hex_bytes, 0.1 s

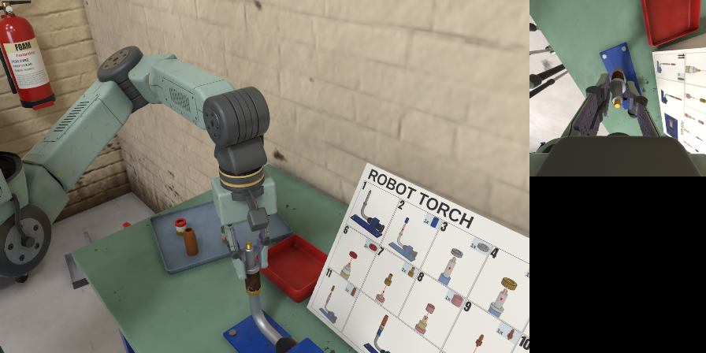R -54 483 557, 0 100 -1, 95 1 30, 26. Base. Camera 673, -3 51 86, 100 7 0

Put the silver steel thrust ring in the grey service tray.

8007FF78E7E47FD81DDDB800800800
